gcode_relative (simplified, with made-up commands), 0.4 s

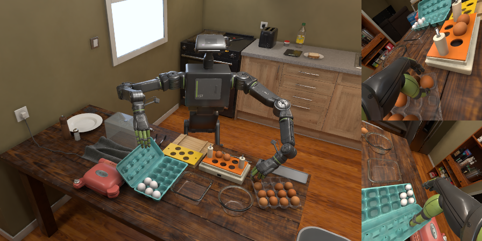R 523 -351 1056, 0 1 -100, 96 30 0, 96, tips 15 -12 123, 21 106 124, 4 106 125, -13 107 122, -28 104 102. L 558 258 833, -11 -13 -99, -32 94 -9, 49, tips 15 -15 125, 24 -79 126, 6 -79 126, -10 -40 66, -21 -39 60. Base. Camera 1746 -165 1910, -86 0 -52, -1 100 1

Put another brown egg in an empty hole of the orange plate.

T2 G91 G1 X-0.6 Y0.4 Z-11.7 A0.0 B0.0 C0.0 S49.6
